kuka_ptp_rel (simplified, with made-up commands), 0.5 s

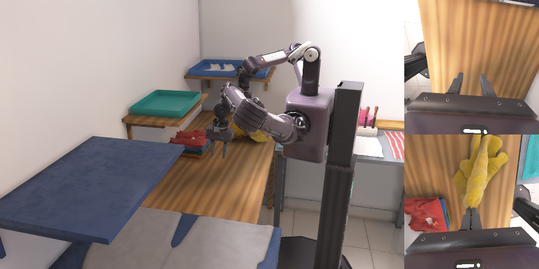R joints 145 42 -126 115 -75 32 55, 447 -197 996, 10 1 -100, -98 -19 -10, 2. L joints 158 62 -133 133 -84 29 72, 361 267 972, 8 1 -100, 98 18 8, 40. Torso joints 610. Base. Camera -209 1468 1624, 44 -81 -39, -89 -46 -3

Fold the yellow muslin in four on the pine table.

R: PTP_REL {A1 0.92, A2 -0.22, A3 -0.51, A4 0.26, A5 0.44, A6 0.60, A7 0.70}
R: GRIP(0.0)
L: PTP_REL {A1 0.06, A2 0.01, A3 0.02, A4 -0.01, A5 -0.05, A6 0.06, A7 -0.02}
